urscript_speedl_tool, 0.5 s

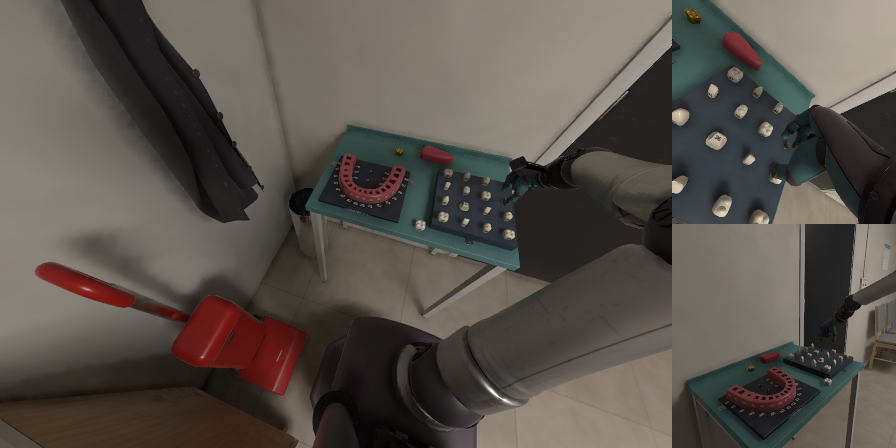R 513 513 449, -1 100 -1, 29 1 96, 25, tips 15 19 124, 15 75 125, 6 43 75, -10 40 66, -21 39 60. Base. Camera 1416, 0 83 56, 100 0 0

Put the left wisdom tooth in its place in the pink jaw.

speedl(in_tool([0.027, 0.058, 0.103, 0.01, 0.00, 0.06]), a=5)
rq_move(190)
set_thumb([0.000, 0.000, 0.000])
set_index([0.000, 0.000, 0.000])
set_middle([0.000, 0.000, 0.000])
set_ring([0.000, 0.000, 0.000])
set_little([0.000, 0.000, 0.000])
set_base([0.000, 0.000, 0.000])
